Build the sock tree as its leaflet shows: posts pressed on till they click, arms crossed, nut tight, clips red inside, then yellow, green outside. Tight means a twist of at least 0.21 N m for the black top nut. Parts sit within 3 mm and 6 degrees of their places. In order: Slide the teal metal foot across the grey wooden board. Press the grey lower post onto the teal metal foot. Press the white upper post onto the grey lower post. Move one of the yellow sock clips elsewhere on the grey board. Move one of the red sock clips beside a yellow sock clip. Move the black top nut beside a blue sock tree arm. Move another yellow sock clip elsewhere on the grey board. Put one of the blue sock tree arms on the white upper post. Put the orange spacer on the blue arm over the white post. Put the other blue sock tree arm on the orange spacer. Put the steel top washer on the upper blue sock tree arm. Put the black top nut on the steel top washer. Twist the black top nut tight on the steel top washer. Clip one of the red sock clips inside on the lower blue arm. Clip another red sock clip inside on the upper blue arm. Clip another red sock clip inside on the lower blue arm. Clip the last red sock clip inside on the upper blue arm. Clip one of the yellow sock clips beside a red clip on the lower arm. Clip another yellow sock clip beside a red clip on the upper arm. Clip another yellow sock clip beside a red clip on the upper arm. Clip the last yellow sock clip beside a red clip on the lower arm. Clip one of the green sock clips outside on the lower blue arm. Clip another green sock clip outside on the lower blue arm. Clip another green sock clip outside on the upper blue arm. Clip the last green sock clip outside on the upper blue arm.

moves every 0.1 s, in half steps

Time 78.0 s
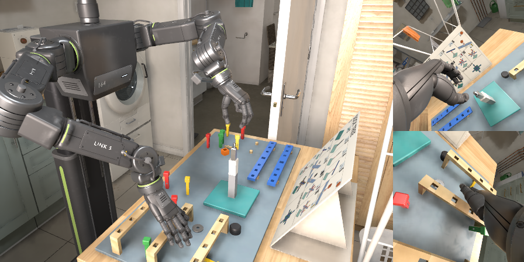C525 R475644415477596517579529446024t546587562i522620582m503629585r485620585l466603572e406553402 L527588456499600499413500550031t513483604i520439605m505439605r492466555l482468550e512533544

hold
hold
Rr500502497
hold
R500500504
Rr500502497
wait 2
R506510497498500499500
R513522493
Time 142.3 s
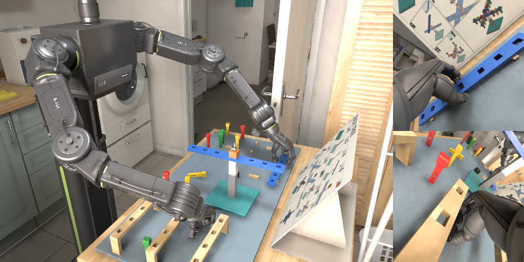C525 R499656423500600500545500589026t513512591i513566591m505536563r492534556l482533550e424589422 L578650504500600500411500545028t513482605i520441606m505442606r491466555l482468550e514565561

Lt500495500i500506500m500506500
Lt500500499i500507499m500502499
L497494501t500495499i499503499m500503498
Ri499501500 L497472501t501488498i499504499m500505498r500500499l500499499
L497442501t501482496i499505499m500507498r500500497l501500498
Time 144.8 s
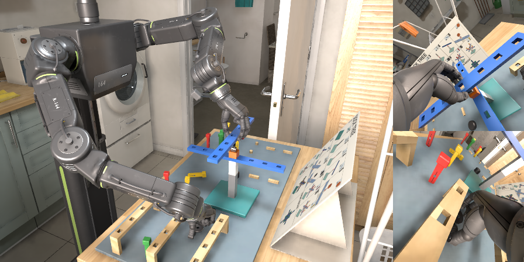C525 R499656423500600500545500589026t513512591i513567592m505536563r492534556l482533550e424589422 L526599456500600500412500547023t513480605i520444605m505444606r492465547l482465543e510530540

hold
hold
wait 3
L501500503
L503500504
hold
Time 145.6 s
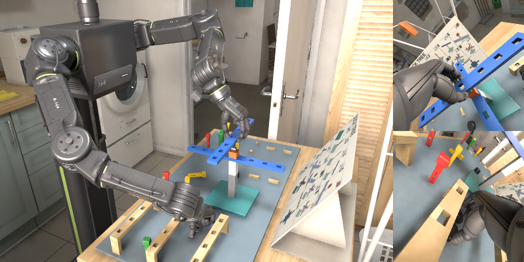C525 R499656423500600500545500589026t513512591i513566592m505536563r492534556l482533550e424589422 L526599456500600500412500547023t513480605i520444605m505444606r492465547l482465543e510531540

L500498504
hold
hold
Lt500483496r500499499
hold
Ri500499500 L501498503500502500500
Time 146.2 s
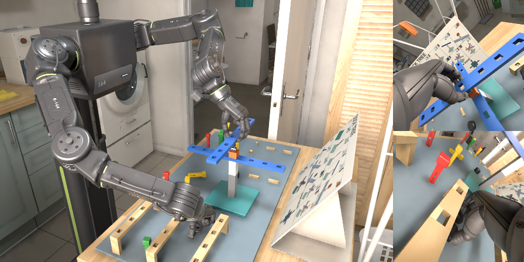C525 R499656423500600500545500589026t513512591i513566592m505536563r492534556l482533550e424589422 L526599456500600500412500547023t512480605i520444605m505444606r492464547l482465543e510531540

L503502502500504500500
L503512502
L501524503
L499530502
L499532502
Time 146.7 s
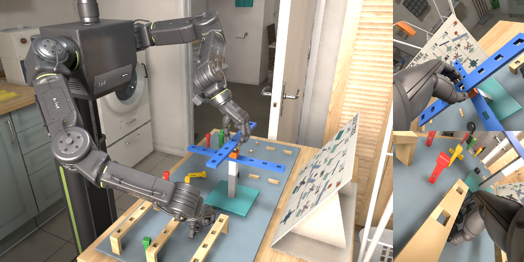C525 R499656423500600500545500589026t513512591i513566591m505536563r492534556l482533550e424589422 L527603456500600500413500549023t512480605i520444605m505444606r492464547l482465543e510533540

L499532502
L498532503
L498522503
L498512503
hold
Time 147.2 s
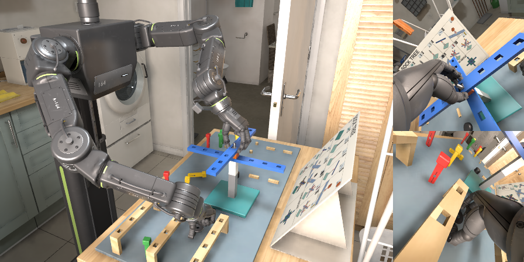C525 R499656423500600500545500589026t513512591i513566591m505536563r492534556l482533550e424589422 L527608456500600500413500549023t512480605i520444605m505444606r492464547l482465543e510537539

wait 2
Lt501491498i499504499m500504499
L499496502t500501500i500501500m500501500
L499494502i500499500m500499500
L498488503t500501500i500498500m500498500
L491468509t500501500i500497500m500498500e500480504
L481448514500502500500t500502500i500497500m500497500e501466514
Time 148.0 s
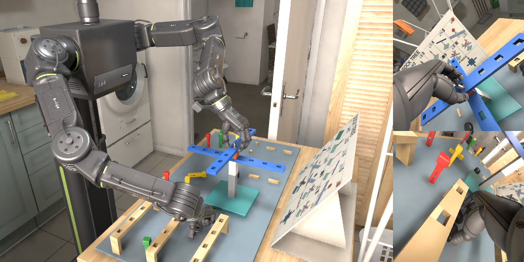C525 R499656423500600500545500589026t513512591i513566591m505536563r492534556l482533550e424589422 L527606456500600500413500549028t512482605i520442606m505442606r492464547l482465543e510536539

L460436535500504500500t500507500i500492500m500492500r500501503l500500502e505450532
L445440557500506500500t500508499i500490499m500490499l500501502e508448551
L451482580500506500500r500502506l501502505e518472567
L469530597500508500500i500496500r500501504l500501503e523500574
L491572603t500501500r500500502e526528576
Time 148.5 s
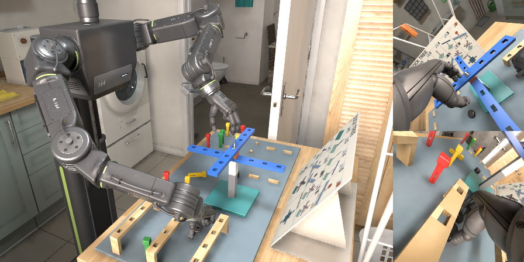C525 R499656423500600500545500589026t513512591i513566591m505536563r492534556l482533550e424589422 L519599467501600500415501552046t512490604i520431605m505432605r492466552l482467547e513528550

L505594601501506503500r500500502l500500501e524542573
L510604597501506503500r500500503l501500503
L515608593502506501500
L518612586500506500500
L527616575500506500500
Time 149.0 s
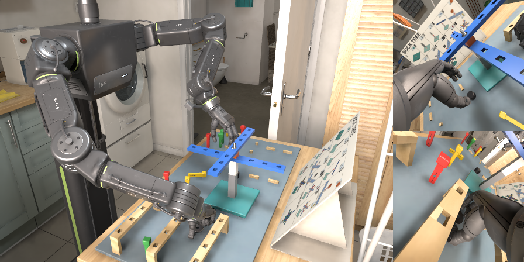C525 R499656423500600500545500589026t513512591i513565591m505536563r492534556l482533550e424589422 L521620487500600500417500556047t512491604i520431605m505431605r492466555l482467550e517539565

L540614547500506500500e503582536
Ri500501500 L551610519500506500500e498582508
L551592494
L543568480500504500500
L529540482
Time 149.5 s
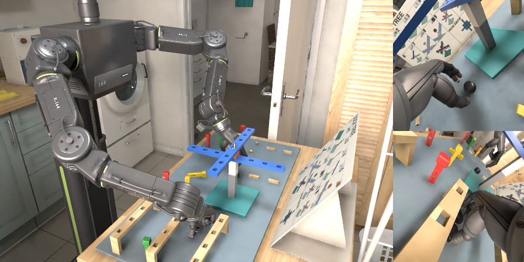C525 R499656423500600500545500589026t513512591i513566591m505536563r492534556l482533550e424589422 L531641491499600500419499559047t512491604i520431606m505431605r492466555l482467550e517554567

hold
hold
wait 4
L497498501
hold
hold
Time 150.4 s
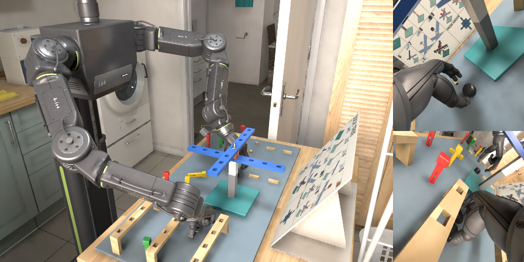C525 R499656423500600500545500589026t513512591i513566591m505536563r492534556l482533550e424589422 L532644489500600500420500559047t512491604i520431606m505431605r492466555l482467550e516555565

Rt500505500i500495501 L500514500
R499500502i500495500 L500530500
Ri501495500 L500540500
Ri501495500 L497538501
Ri500495500 L497526501
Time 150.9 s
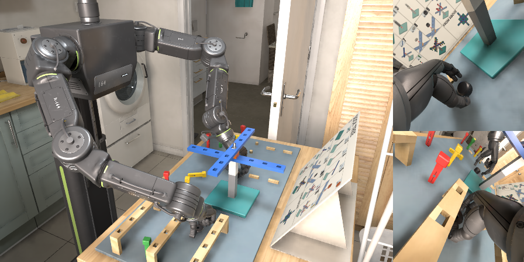C525 R499656423500600500545500589019t513517591i514561591m505536563r492534556l482533550e424589423 L533649489499600500420499559047t512491604i520431606m505431605r492466555l482467550e516560564

Rt500501500i500495500
Rt501503500i501495500 L499502502499500497500
Rt501504500i500499500
Rt500501499i500498499
Rt500503499i500496499m500500498r500500498l500500499
Rl500500498
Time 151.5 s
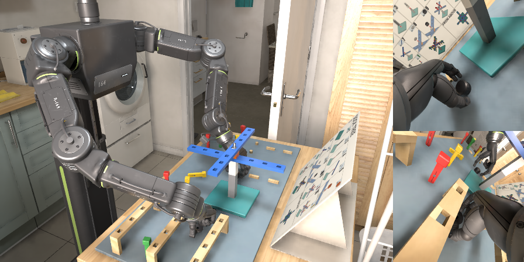C525 R499656423500600500545500589016t514519590i514558591m505537562r492534555l482533550e424589423 L533651489500600500420500559047t512491604i520431606m505431605r492466555l482467550e515561564

Rt501504499i501495499m500500497r500500498
Rr500500498l500500498
Rt500503499m500500498r500501498
R497492501
R496484503
R496476503
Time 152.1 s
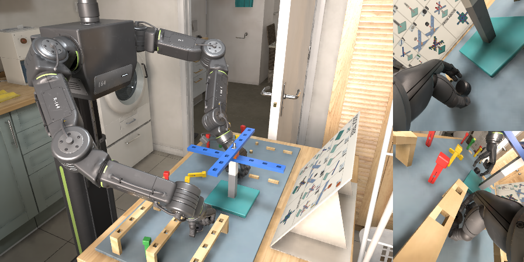C525 R499655423500600500545500589015t514520591i514558592m505537559r492534552l482533547e424589422 L533651489500600500420500559047t512491604i520431606m505431605r492466555l482467550e515561564

R498470503t500505498i501493497m500500499l500501499
R497470501
R499470502t500507498i501492497m500500498r500500499
R499470502
R497468501t501508497i502490496r500500498l501500499
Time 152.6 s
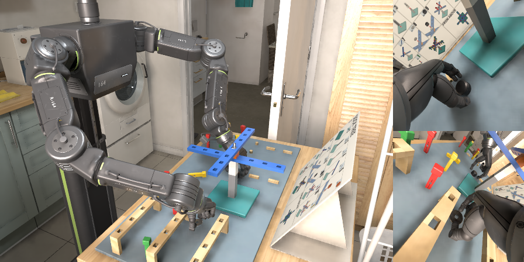C525 R499650423500600500545500589015t514519591i514558592m505537557r492535551l482534546e422587420 L533651489500600500420500559047t512491604i520431606m505431605r492466555l482467550e515561564

R493460492500502500500e492480482
R487450482500506500500t501510496i502489495m500501498r500501498l500500498e484468471
R479436463502514501500e470462463
R470424447502520501500t500512496i501488495l500501499
R463414438502524501500
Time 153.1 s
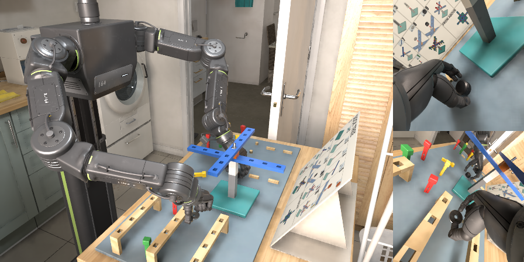C525 R496639418500600500551500586015t514519591i515557592m505538555r492535549l482534544e416582414 L533651489500600500420500559047t512491604i520431606m505431605r492466555l482467550e515561564

R465406444500528500500t501513495i502487494m500500499r499501498l500501499
R474400472500532500500
R489396508500534500500
R504402546500534500500
R515414572500532500500
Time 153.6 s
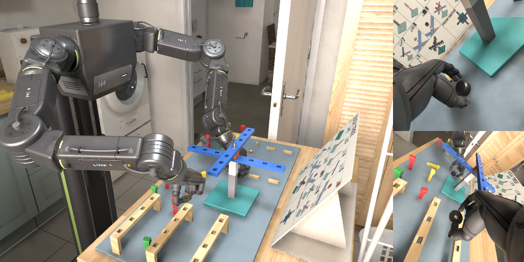C525 R492621412500600499567500574015t514519592i514557592m505538554r491536547l482535543e405574407 L533651489500600500420500559047t512491604i520431606m505431605r492466555l482467550e515561564

R523426591502530501500e502480492
R527434600503528499500
R530438602503526499500
R534442604503526499500
R541444603501526498500
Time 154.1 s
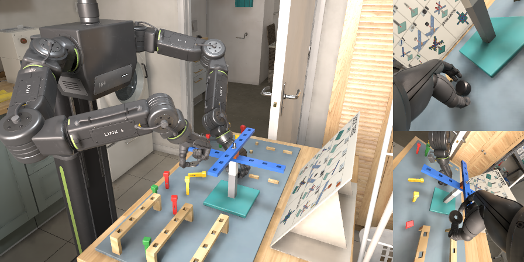C525 R498606432500600500582500557015t514519592i514557592m505538554r491536547l481535543e408571406 L533651489500600500420500559047t512491604i520431606m505431605r492466555l482467550e515561564

R549450601500528500500
R563462592500528500500
R577474584500528500500
R593492568501528498500
R601504554501526498500
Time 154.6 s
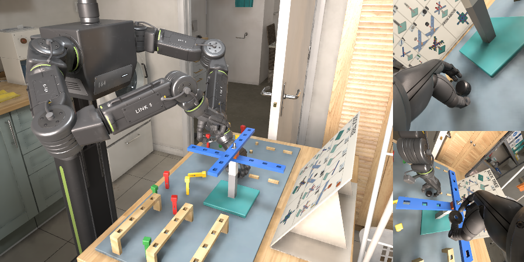C525 R512599450499600500592501540015t514519592i514557592m505538554r491536547l481535543e424572412 L533651489500600500420500559047t512491604i520431606m505431605r492466555l482467550e515561564

R593512538501524498500
R577514529499518497500
R548510517499512497500
R523504508
hold
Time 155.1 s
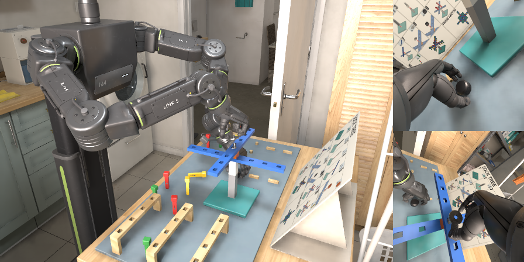C525 R527601456500600500596500529015t514519592i514557592m505538554r491536547l481535543e437572420 L533651489500600500420500559047t512491604i520431606m505431605r492466555l482467550e515561564

hold
hold
hold
hold
R497498501503500502500
R498498499509500505500
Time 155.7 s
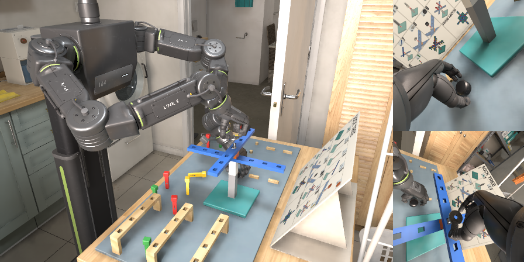C525 R527601456500600501596500529015t514519592i514557592m505538554r491536547l481535543e437572421 L533651489500600500420500559047t512491604i520431606m505431605r492466555l482467550e515561564

R499498497514500508500
R501498498518500508500
R501498498518498508500
R501498498518498508500
R498500499517498507500
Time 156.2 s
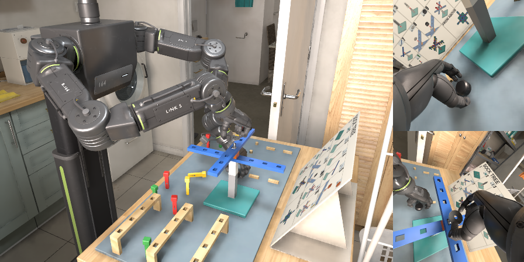C525 R527601456494599513595502530015t514519592i514557592m505538554r491536547l481535543e438573421 L533651489500600500420500559047t512491604i520431606m505431605r492466555l482467550e515561564

R498500499515500506500
R498508499
R498516499505500503500t500513494i502487495m500500499l500500499
R497522501
R497524501
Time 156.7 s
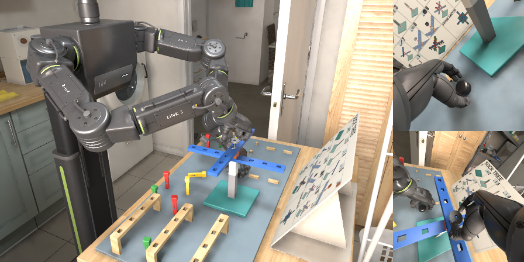C525 R527604456491598519595503530015t514520591i514557593m505538553r491536547l481535543e438574422 L533651489500600500420500559047t512491604i520431606m505431605r492466555l482467550e515561564

R497526501
R497526501e499504502
R497518501
hold
hold
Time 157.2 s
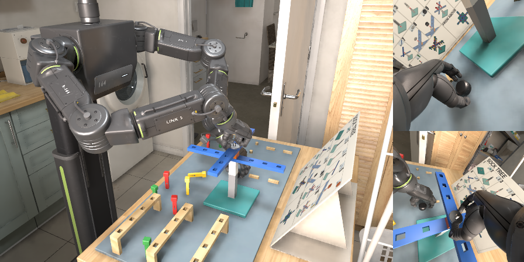C525 R527608456491598519595503530015t513520591i514558593m505538553r491536547l481535542e437575422 L533651489500600500420500559047t512491604i520431606m505431605r492466555l482467550e515561564

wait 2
Rt500507498i501493497
R497496501t500500501i500499500
R497492501t500499500i500501500
R496488500t500498500i500502500
R491476491498504499500t500497499i500503500
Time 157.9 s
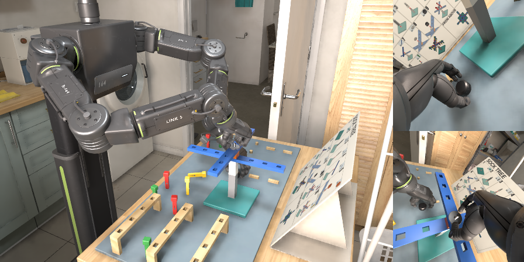C525 R527607455491598519595503530016t513519591i514558593m505538553r491536547l481535542e437575422 L533651489500600500420500559047t512491604i520431606m505431605r492466555l482467550e515561564

R482464474496508500500t499493500i499508499m500499504r500498502l501499503
R459462447494516499500t500495500m500499506r500499502l500499502
R434468424492522498500t500497500m500499507r500498505l501498505
R407480416489528499500m500500505l500499502
R388488421488530498500t500500499m500500504l501498503
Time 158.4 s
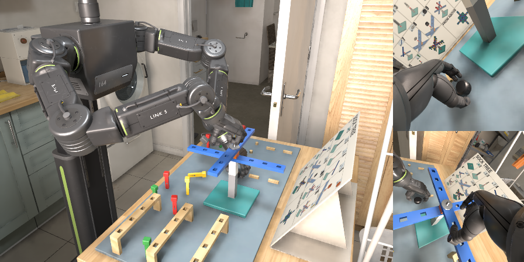C525 R518601445494599515598503518025t513513591i513566592m505536560r491534552l482533547e427573414 L533651489500600500420500559047t512491604i520431606m505431605r492466555l482467550e515561564

R374492434487530499500r500500502l501499502
R369494443487530499500
R365498450487530499500r500500502
R366498453488530500500l500500501
R367500455489530499500r500500502
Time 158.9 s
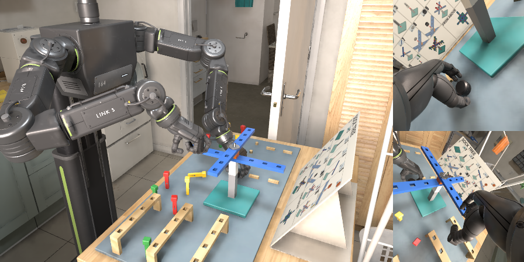C525 R495600432498600507600502498025t513513590i513566592m505536562r491534554l482532549e400569404 L533651489500600500420500559047t512491604i520431606m505431605r492466555l482467550e515561564

R371498456489528499500
R390500464491524500500l500501501
R413498472493520501500
R447500484495512502500
R473500492
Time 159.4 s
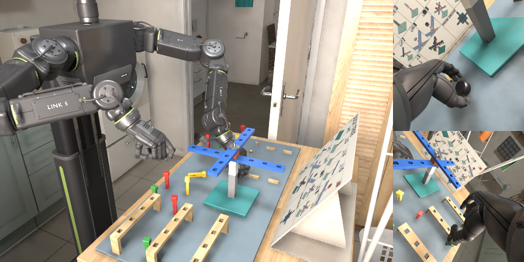C525 R471600424501600500598499480025t513513590i513566592m505536562r491534556l482533550e377559403 L532651489500600500420500559047t512491604i520431606m505431605r492466555l482467550e515561564

R491500500
R496498503
hold
hold
hold
L499500502t501497500i500503500m500503500
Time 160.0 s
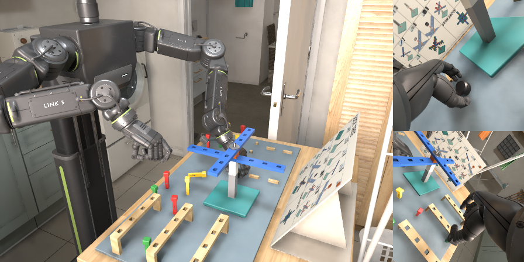C525 R470600423500600500598500479025t513513590i513566592m505536562r491534556l482533550e376558403 L533651489500600500420500559047t512491604i520431606m505431605r492466555l482467550e515561564

L499502502t501495500i500505500m500505500
Lt500495500i500505500
Lt500496500i500505500m500505500
Lt500496500i500506500m500505500
Lt500496500i500506500m500505500
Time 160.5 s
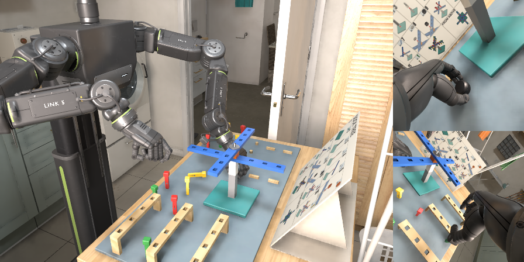C525 R470600423500600500598500479025t513513590i513566592m505536562r491534556l482533550e376558403 L533651489500600500420500559032t513484604i520440606m505439605r492466555l482467550e515562564

Lt500496500i500506500m500505500
L499496502t500496500i500506500m500505500
L499478502t500501500i500506500m500505500e504480497
L499456502t500497499i499502499m500501499
L499436502t501491499i499503499m500501499r500500499l500500499
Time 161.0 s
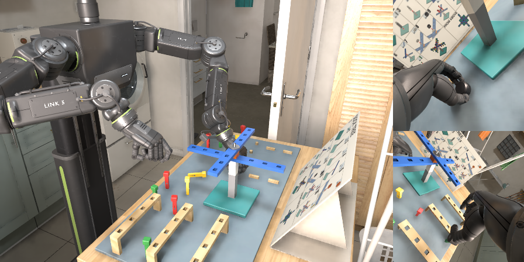C525 R470600423500600500598500479025t513513590i513566592m505536562r491534556l482533550e376558403 L533647489500600500419501559027t512484604i520445606m505443605r492466555l482467550e516559564

L497424505t501485497i499503498m500502498r500500497l500500498
L485416515500494500500i499505498m500504498e508444523
L470412525500488500500i499507498m500507498l500500498e507440529
L451408539500482500500i499508499r500500498l501500498
L438404546501476503500r500500498
